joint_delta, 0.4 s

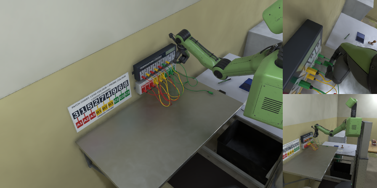R joints 46 18 72 -109 97, 637 -337 176, 31 36 -88, -20 -88 -43, 2, tips 18 34 106, 18 57 108, 6 46 62, -10 44 55. Torso joints 838. Base. Camera 25 794 1030, 48 -59 -65, -81 -57 -8

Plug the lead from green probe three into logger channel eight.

R539495424533511498t501510495i502489494m500500500r500500500
